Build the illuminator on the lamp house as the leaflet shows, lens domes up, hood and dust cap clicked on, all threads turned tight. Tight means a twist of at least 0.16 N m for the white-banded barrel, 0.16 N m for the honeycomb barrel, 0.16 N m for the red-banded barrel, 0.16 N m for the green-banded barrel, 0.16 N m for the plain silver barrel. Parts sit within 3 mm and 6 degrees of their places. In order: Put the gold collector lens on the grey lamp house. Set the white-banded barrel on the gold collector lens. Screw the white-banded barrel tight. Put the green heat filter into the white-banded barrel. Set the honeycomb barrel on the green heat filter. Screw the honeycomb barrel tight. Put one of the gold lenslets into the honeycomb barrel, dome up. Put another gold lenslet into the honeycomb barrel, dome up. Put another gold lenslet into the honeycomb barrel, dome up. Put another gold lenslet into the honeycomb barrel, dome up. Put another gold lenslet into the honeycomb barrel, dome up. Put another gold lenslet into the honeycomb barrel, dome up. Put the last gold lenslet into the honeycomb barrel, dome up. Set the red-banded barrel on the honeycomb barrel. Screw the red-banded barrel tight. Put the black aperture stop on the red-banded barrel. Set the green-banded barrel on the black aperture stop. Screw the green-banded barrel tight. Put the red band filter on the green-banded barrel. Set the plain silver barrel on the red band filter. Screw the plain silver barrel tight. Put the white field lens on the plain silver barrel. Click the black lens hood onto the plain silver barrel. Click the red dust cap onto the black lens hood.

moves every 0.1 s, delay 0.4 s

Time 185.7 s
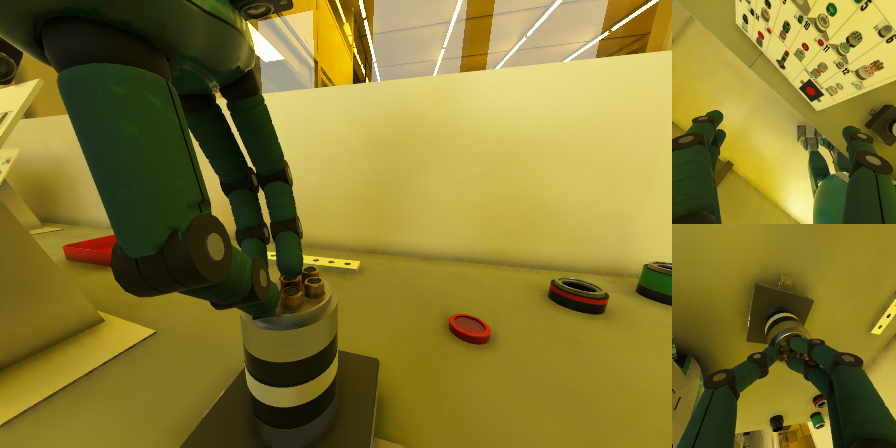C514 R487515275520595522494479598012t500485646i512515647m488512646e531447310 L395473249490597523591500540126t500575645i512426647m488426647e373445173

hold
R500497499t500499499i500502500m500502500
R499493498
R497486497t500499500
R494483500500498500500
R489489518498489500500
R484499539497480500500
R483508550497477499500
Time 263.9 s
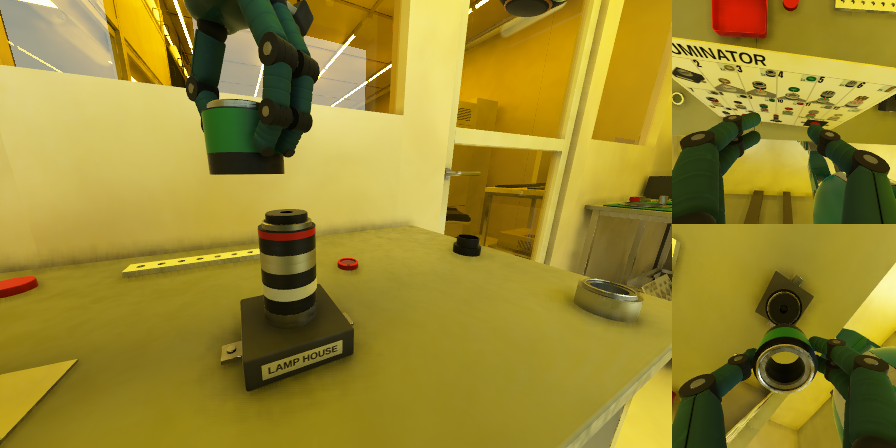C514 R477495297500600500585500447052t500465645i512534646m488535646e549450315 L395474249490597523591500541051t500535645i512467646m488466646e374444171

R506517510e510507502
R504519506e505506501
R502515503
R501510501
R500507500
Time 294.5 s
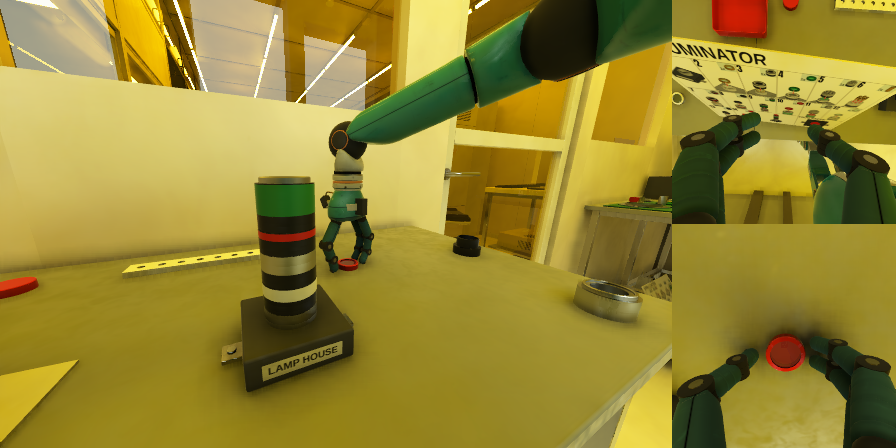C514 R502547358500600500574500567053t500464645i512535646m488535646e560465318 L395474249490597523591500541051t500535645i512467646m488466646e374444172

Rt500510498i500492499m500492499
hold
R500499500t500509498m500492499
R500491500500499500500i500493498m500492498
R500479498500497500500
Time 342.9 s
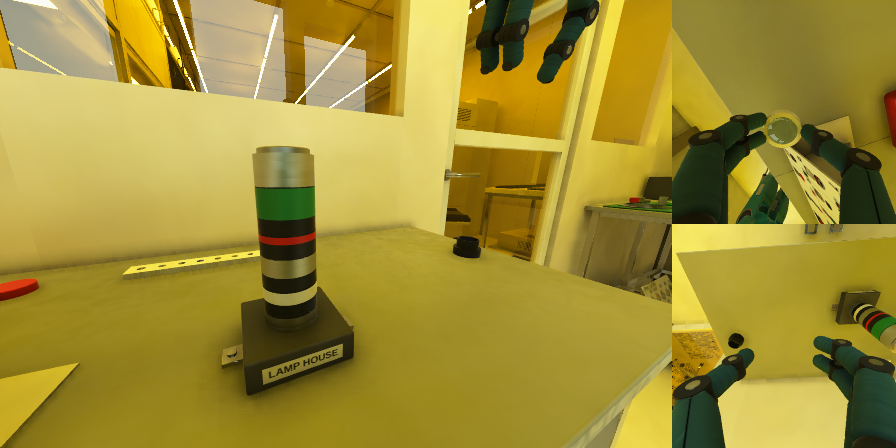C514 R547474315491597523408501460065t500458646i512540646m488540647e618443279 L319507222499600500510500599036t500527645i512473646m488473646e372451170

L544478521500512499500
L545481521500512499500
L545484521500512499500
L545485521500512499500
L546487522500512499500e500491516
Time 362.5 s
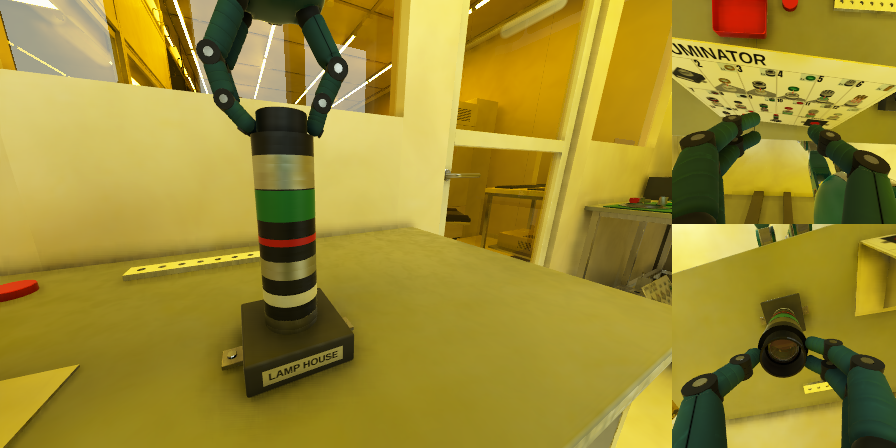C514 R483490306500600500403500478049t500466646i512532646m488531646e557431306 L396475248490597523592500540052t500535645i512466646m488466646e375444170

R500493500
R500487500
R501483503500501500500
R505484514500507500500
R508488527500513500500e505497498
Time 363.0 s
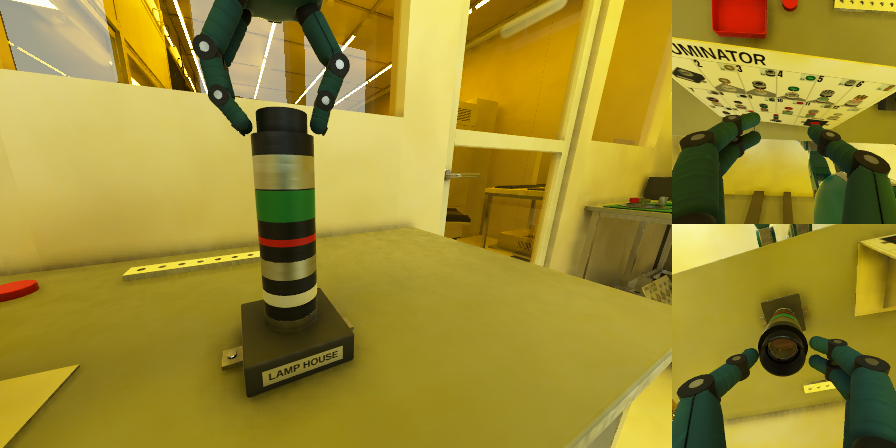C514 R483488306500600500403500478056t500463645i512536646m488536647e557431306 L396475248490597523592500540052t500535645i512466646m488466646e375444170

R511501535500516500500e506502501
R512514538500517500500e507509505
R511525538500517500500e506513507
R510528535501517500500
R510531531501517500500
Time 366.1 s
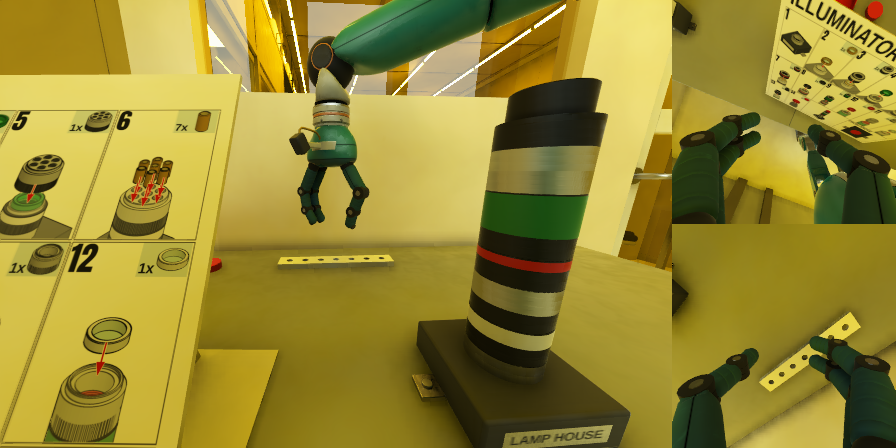C514 R495522344500600500419500558056t500463645i512536646m488536647e556447316 L396475248490597523592500540052t500535645i512466646m488466646e375444167

B515508542
B511506531
B507504519
hold
hold
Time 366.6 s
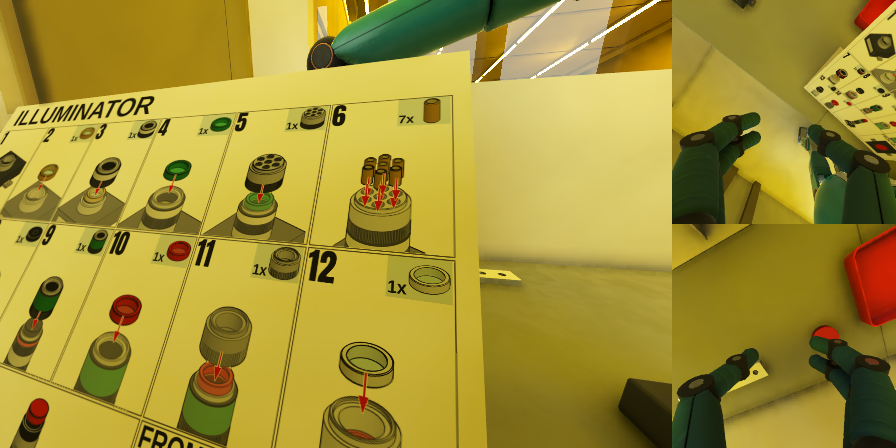C514 R495522344500600500419500558056t500463645i512536646m488536647e558447314 L396475248490597523592500540052t500535645i512466646m488466646e375444169

hold
hold
hold
R500501501t500499500i500501500m500501500
R501504505500503500500t500494500i500506500m500506500
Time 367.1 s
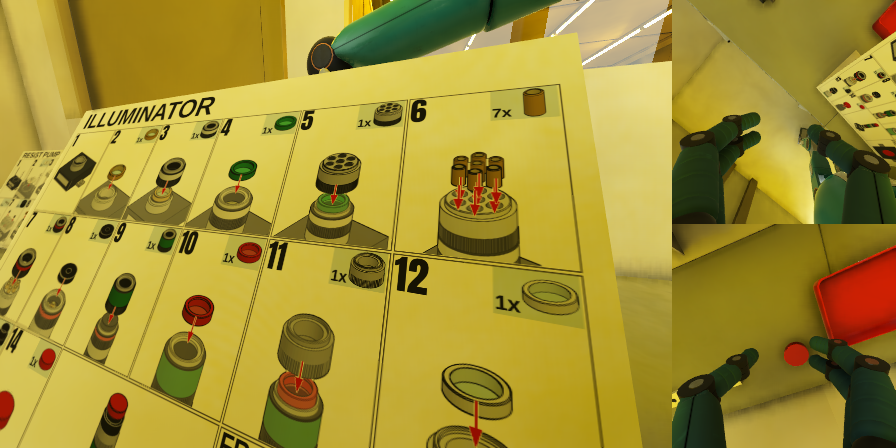C514 R495522344500600500419500558056t500463645i512536646m488536647e560447313 L396475248490597523592500540052t500535645i512466646m488466646e375444170

R502508510500507500500
R504515517500511500500
R505521523500515500500i500502500
R506524526501517500500
R506523525501516500500
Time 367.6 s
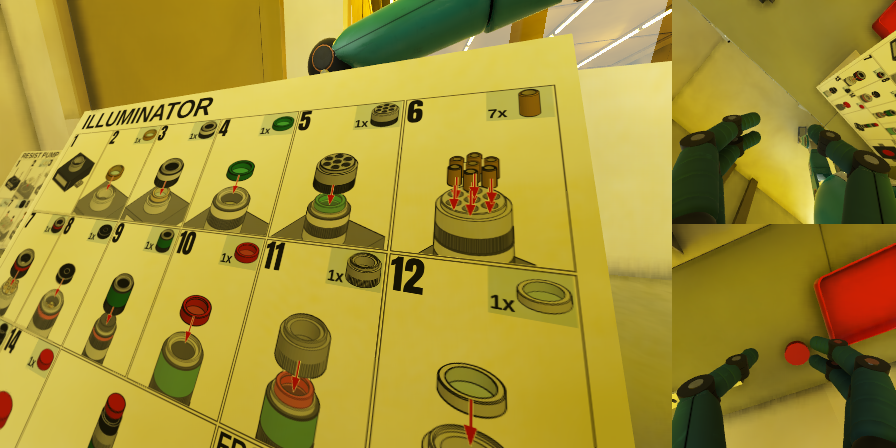C514 R495522345500600500420500560058t500462646i512537646m488537647e560448313 L396475248490597523592500540052t500535645i512466646m488466646e375444170

R505517520500512500500
R502511513500508500500
R501505506501504500500
hold
R500500500
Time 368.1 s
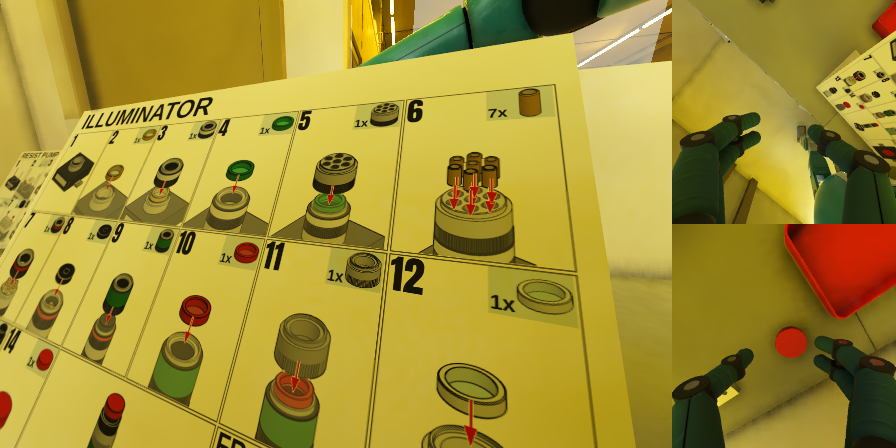C514 R498534358500600500440500580067t500457645i512541646m488541647e555458316 L396475248490597523592500540052t500535645i512466646m488466646e375444170

hold
hold
hold
R501510499
R502519499e499506501
R502523499
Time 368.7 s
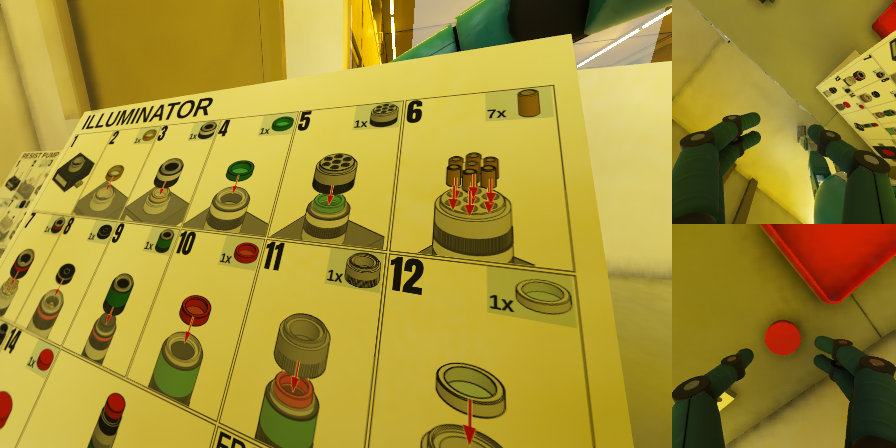C514 R498536361500600500445500583067t500457645i512541646m488541647e554459316 L396475248490597523592500540052t500535645i512466646m488466646e375444170

R500521499
R500517499
R500511500
R500507501
R500505500
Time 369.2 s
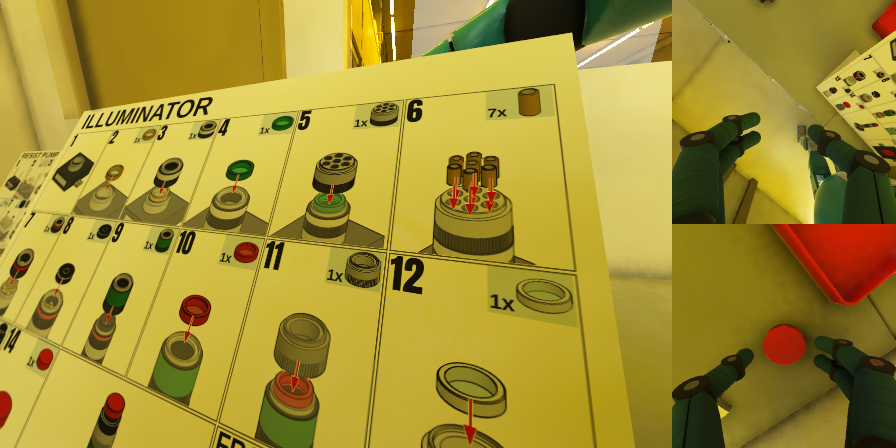C514 R499545360500600500445500583067t500457645i512541646m488541647e554462317 L396475248490597523592500540052t500535645i512466646m488466646e375444170

hold
hold
Rt500504500i500496500m500496500
R501501499t500512500i500488500m500488500
hold
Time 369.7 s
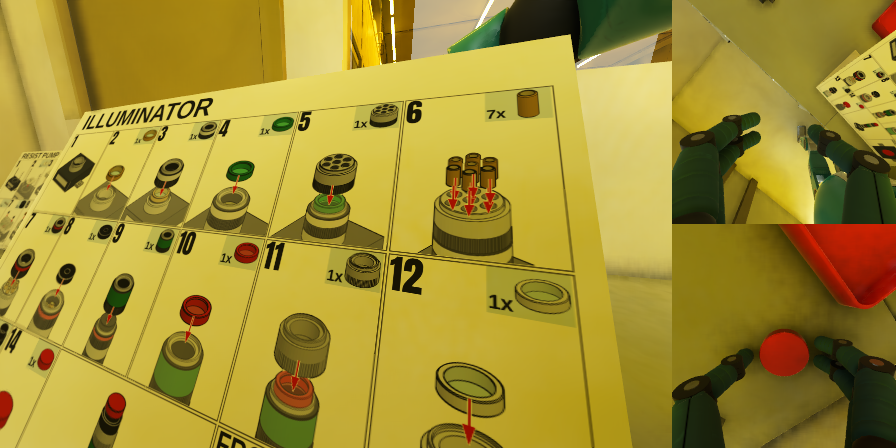C514 R498548361500600501445499583067t500457645i512541646m488541646e553464317 L396475248490597523592500540052t500535645i512466646m488466646e375444170

Rt500512500i500488500m500488500
R500501500t500503500i500498500m500498500
Rt500507498i500497499m500496499
Rt500510497i500495498m500494498
Ri500494499
R500500500t500511498i500492499m500492499
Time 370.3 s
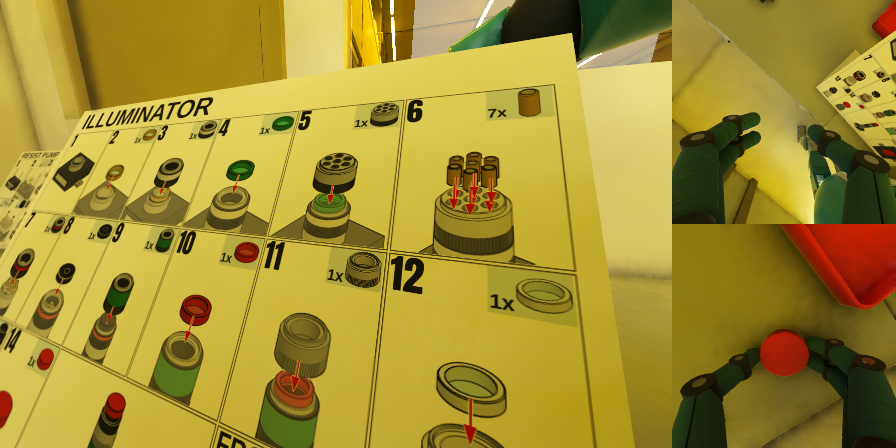C514 R499548361500600500445499583048t500466646i512531647m488532647e554464317 L396475248490597523592500540052t500535645i512466646m488466646e375444170

R501493499t500510498
R503483498500499500500
R510472491500497500500m500491499
R520467483499495500500e528472494
R526467478499493500500
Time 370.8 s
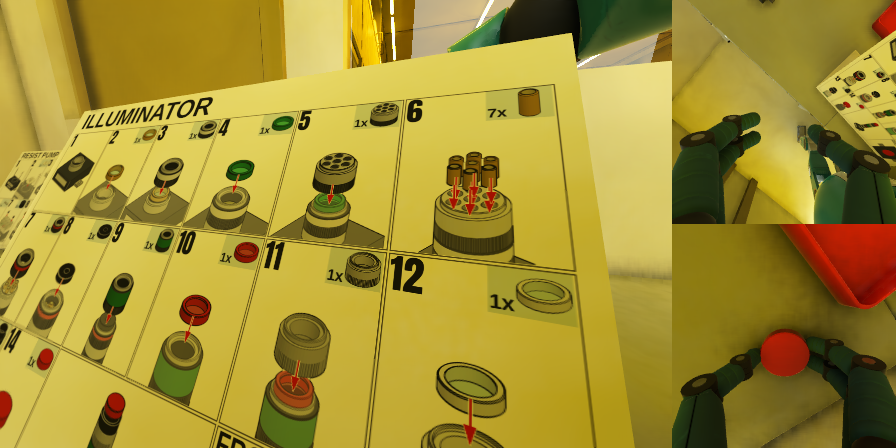C514 R499548360500600500445500583047t500468645i512532646m488532646e554464317 L396475248490597523592500540052t500535645i512466646m488466646e375444170

R529470475500493500500
R530472474500493500500
R529475475499494499500
R523481481499495499500
R515488487499497500500
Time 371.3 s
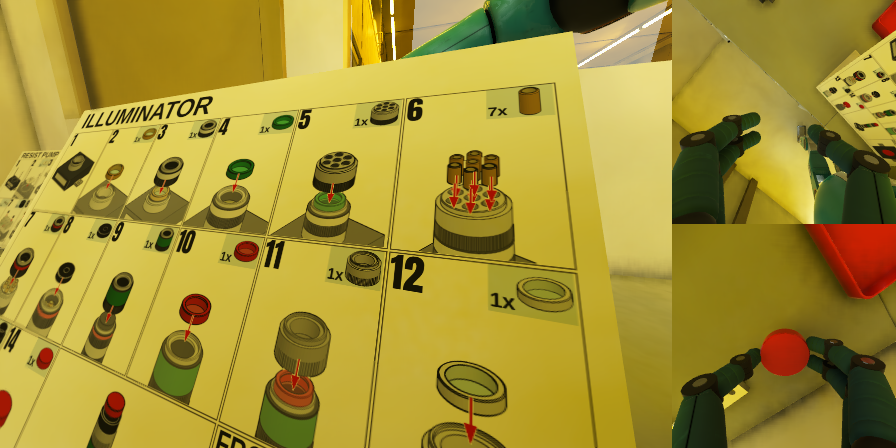C514 R506534354500600500439500579047t500468645i512532646m488532647e565453314 L396475248490597523592500540052t500535645i512466646m488466646e375444170

R507494494
hold
R500500500
hold
hold
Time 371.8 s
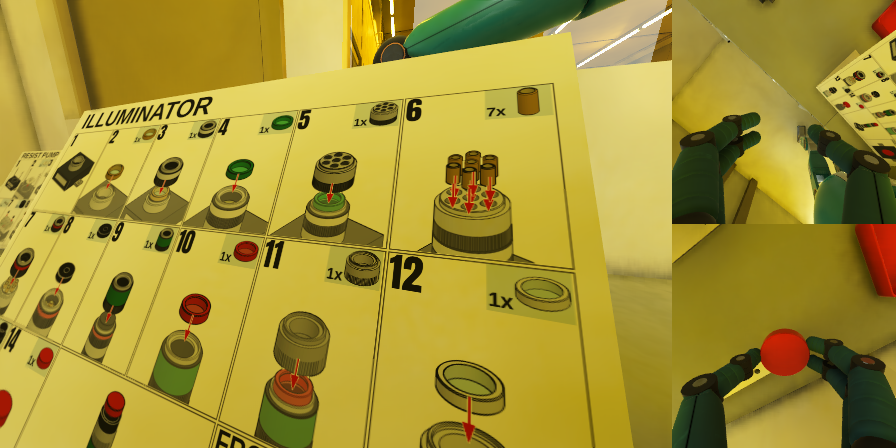C514 R520522342500600500431499572047t500468645i512532646m488532647e584446307 L396475248490597523592500540052t500535645i512466646m488466646e375444170

hold
B496499500
B485498500
B471497500
B458497500
B448496501
B444495501
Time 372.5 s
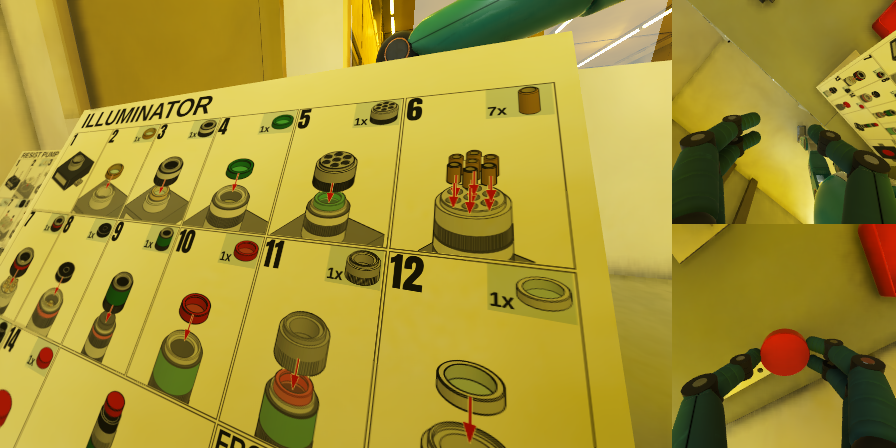C514 R520522342500600500431500572047t500468645i512532646m488532647e585446305 L396475248490597523592500540052t500535645i512466646m488466646e376444169

B445494501
B451495501
B461496500
B475498500
B490499500
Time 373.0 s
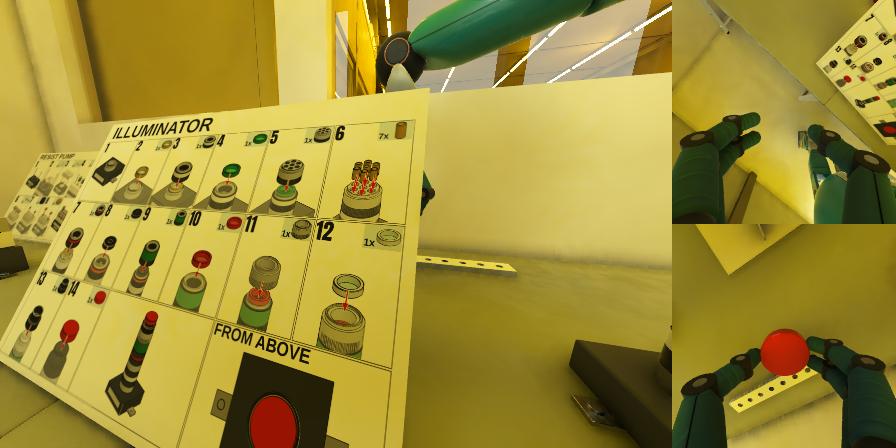C514 R520521342500600500431500572047t500468645i512532646m488532647e585446305 L396475248490597523592500540052t500535645i512466646m488466646e376444168

hold
hold
hold
hold
hold
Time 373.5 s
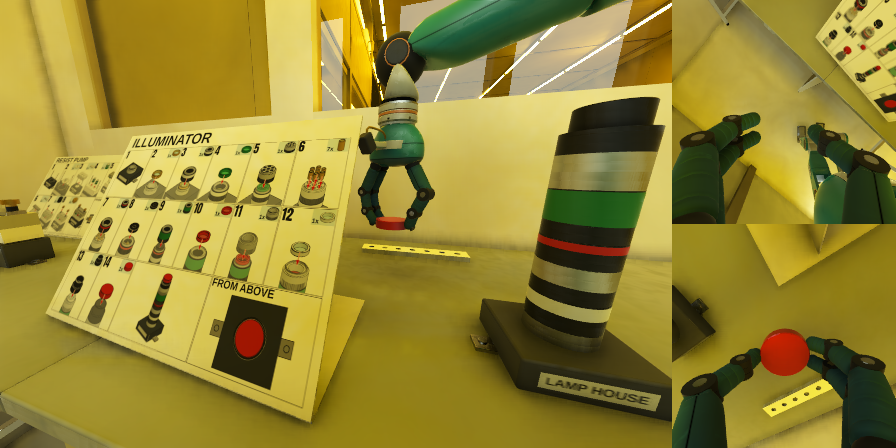C514 R520521342500600500431500572047t500468645i512532646m488532647e584446308 L396475248490597523592500540052t500535645i512466646m488466646e374444171

hold
hold
R504493497500499500500
R508484492500497500500
R514474487500496500500
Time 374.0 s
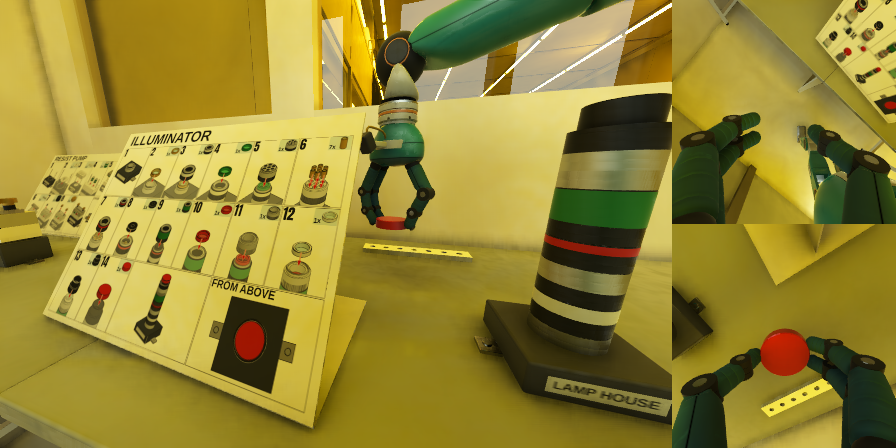C514 R520521342500600500431500572047t500468645i512532646m488532647e584446307 L396475248490597523592500540052t500535645i512466646m488466646e375444170

R520467483500495500500
R524464481500494500500
R524464480499493500500
R525465479499493500500
R525467478499493499500
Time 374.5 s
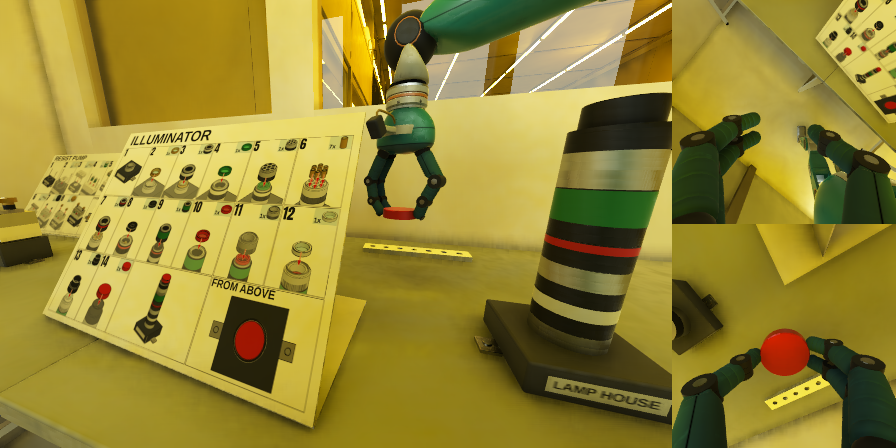C514 R525513338500600500428500569047t500468645i512532646m488532647e592442302 L396475248490597523592500540052t500535645i512466646m488466646e375444170

R526467478500494499500
R527468477500494500500
R528469476499494500500
R528470476499493499500
R529473475499493499500
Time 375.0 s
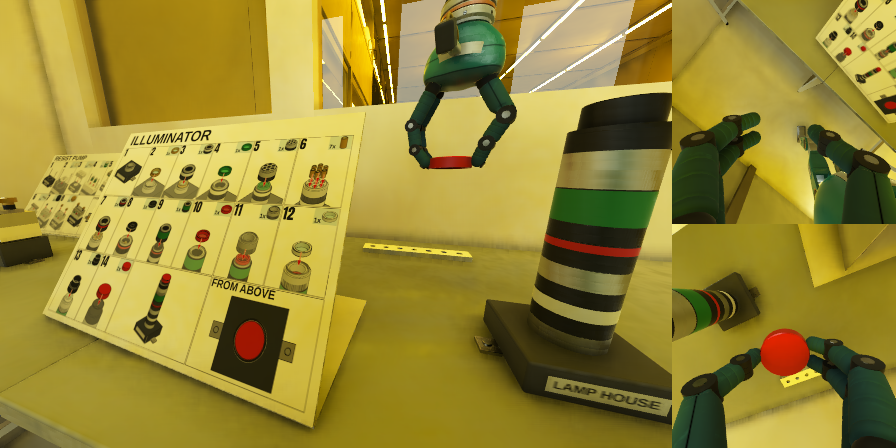C514 R539493326500600500419500559047t500468645i512532646m488532647e606441290 L396475248490597523592500540052t500535645i512466646m488466646e375444170

R529476476499494499500
R523482481499496500500
R515489487499497500500
R507495494
hold
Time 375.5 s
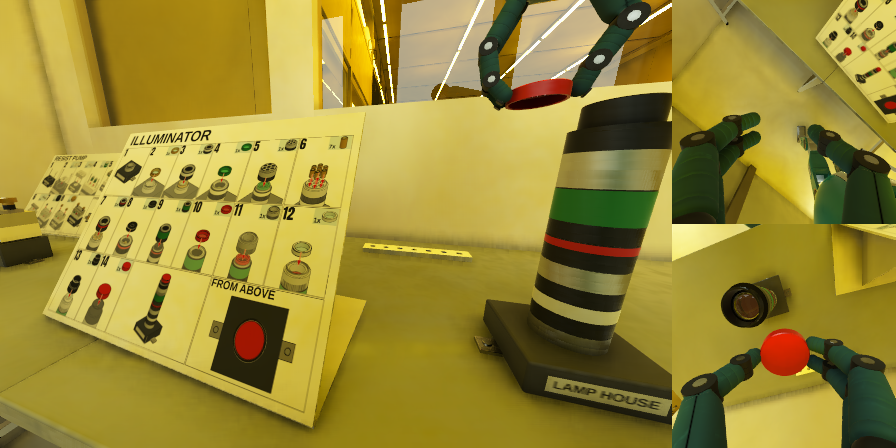C514 R555477312500600501412500548047t500468645i512532646m488532647e618444278 L396475248490597523592500540052t500535645i512466646m488466646e375444170

hold
hold
hold
R496503492
R493506485
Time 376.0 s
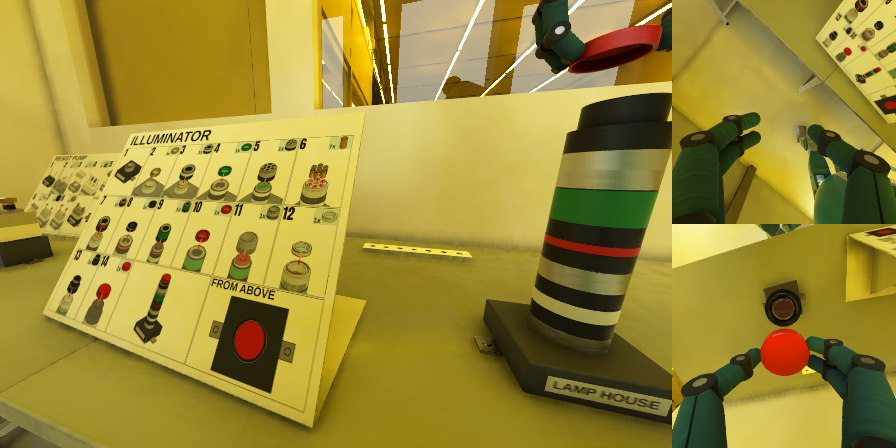C514 R561473308500600500411500545047t500468645i512532646m488532647e620445276 L396475248490597523592500540052t500535645i512466646m488466646e375444170

R492509483
R492511484
R494514487
R496516491
R498513496500500500500
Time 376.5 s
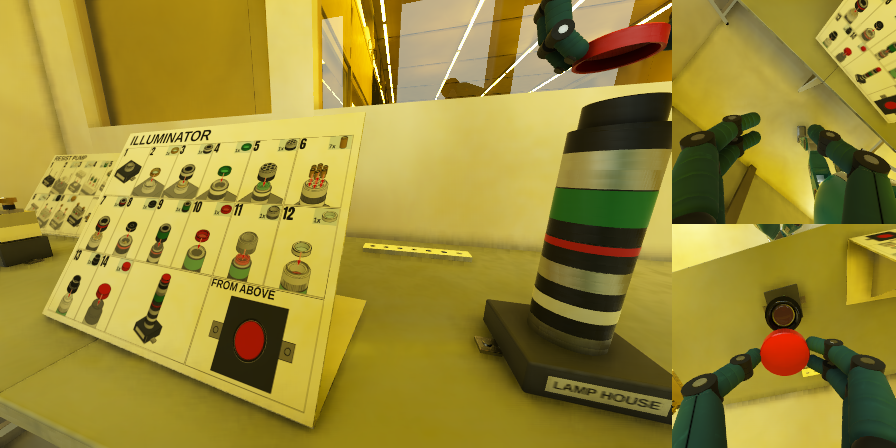C514 R559474304500600500411500545047t500468645i512532646m488532647e621445275 L396475248490597523592500540052t500535645i512466646m488466646e375444170

R500509499
hold
R500501500
hold
hold
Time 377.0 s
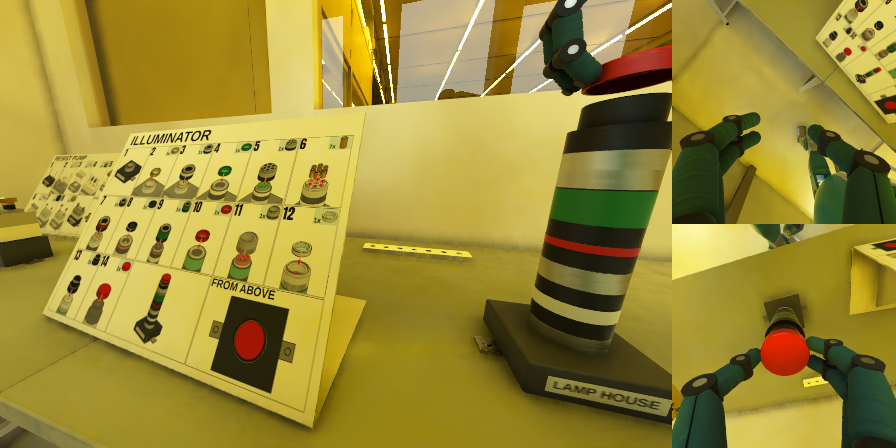C514 R556481298500600500411500545047t500468645i512532646m488532647e622447274 L396475248490597523592500540052t500535645i512466646m488466646e375444170

R500501500
R500503500
R500504500
R500505500
R500505500
R500505500
R500505500
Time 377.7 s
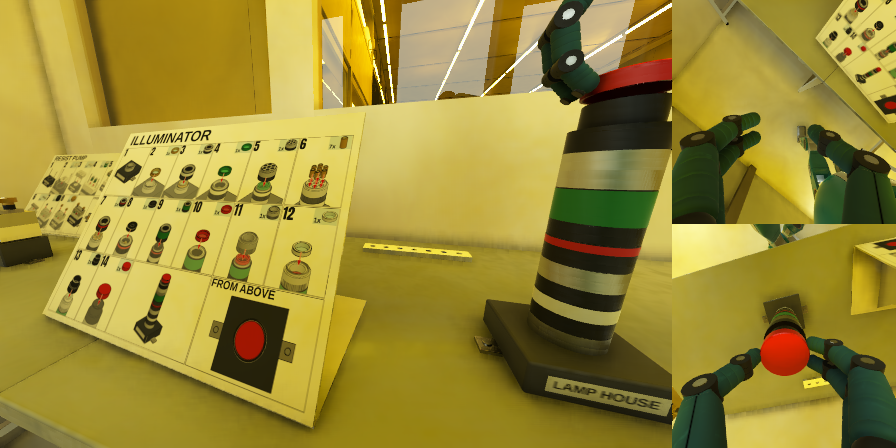C514 R556483298500600500411500545047t500468645i512532646m488532647e623447273 L396475248490597523592500540052t500535645i512466646m488466646e375444170

R500505500
R500503500
hold
hold
R500502500t500512498i500490498m500489497
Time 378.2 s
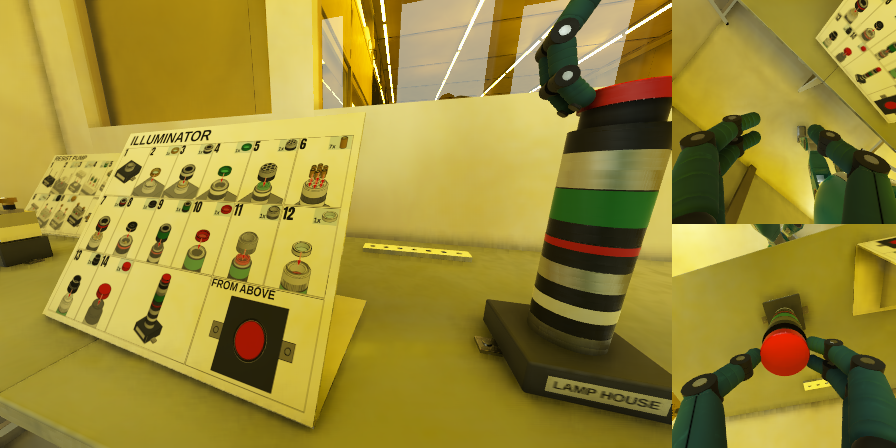C514 R556486298500600500411500545047t500468645i512532646m488532647e623448273 L396475248490597523592500540052t500535645i512466646m488466646e375444170

R500504500t500518496i500485497m500484496
R500505500t500519495
R501506500t500520495i500485497m500484496
R501507500
R501508500
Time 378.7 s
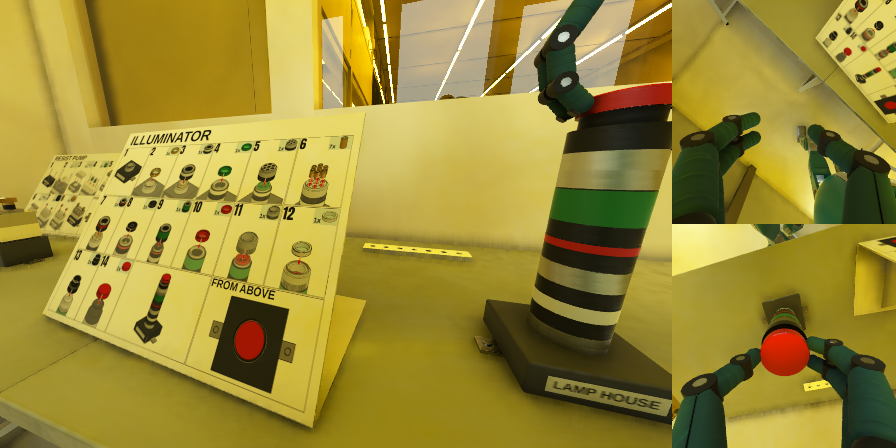C514 R556487298500600500411500545047t500468645i512531646m488532647e623448273 L396475248490597523592500540052t500535645i512466646m488466646e375444170

hold
R501507499
hold
hold
R501504499
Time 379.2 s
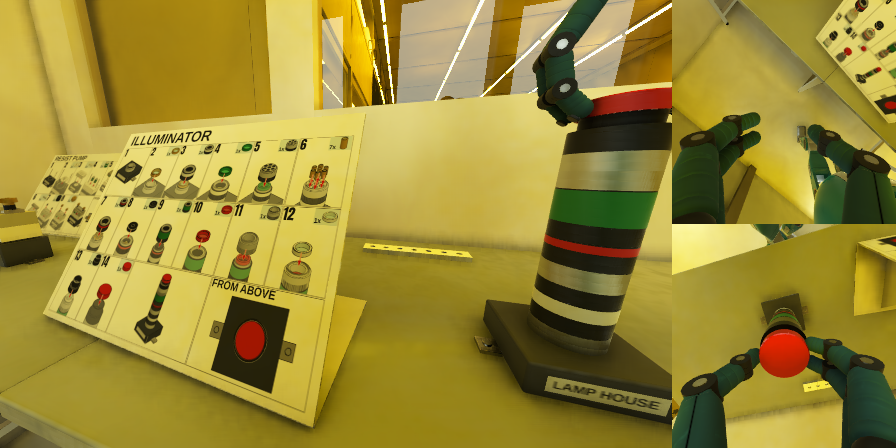C514 R556488298500600501411499545046t500467645i512530646m488530645e624448272 L396475248490597523592500540052t500535645i512466646m488466646e375444170

R501501499
R500499500
R500497499
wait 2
R500499500t500515497i500489498m500488498
R500500500t500505499i500496499m500496499
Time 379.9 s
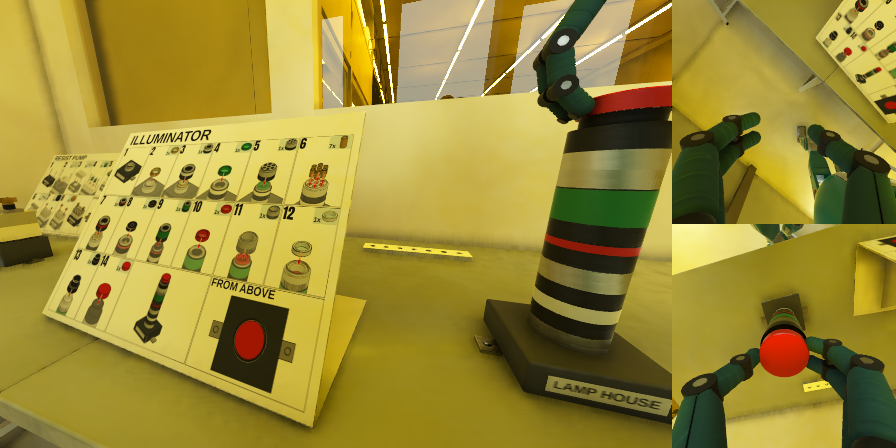C514 R556487298500600500411500545046t500467645i512530646m488530646e623448272 L396475248490597523592500540052t500535645i512466646m488466646e375444170

Rt500499500i500501500m500501500
Rt500498500i500502500m500502500
Rt500497500i500503500m500503500
Rt500496500i500504500m500504500 L500500500
Rt500495500i500506500m500506500
Rm500504500
R500499500i500504500m500504500
R500493500t500490500i500511500m500510501
